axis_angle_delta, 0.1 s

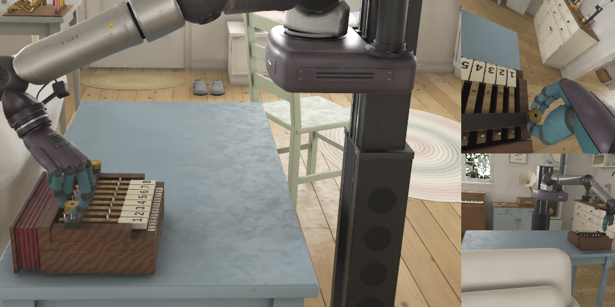R 514 344 916, 0 0 -100, -86 52 0, 20, tips 16 28 124, 24 64 125, 6 62 125, -10 42 56, -22 41 51. Base. Camera 296 1425 1431, -5 -93 -36, -100 4 2

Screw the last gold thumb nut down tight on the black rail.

position: 0.0 0.0 -0.6; gripper: 0.5; thumb: 0.1 1.6 -0.4; index: -0.1 -0.8 -0.2; middle: 0.0 -0.8 -0.3; ring: 0.0 0.0 0.0; little: 0.0 0.0 0.0
base: 0.0 0.0 0.0
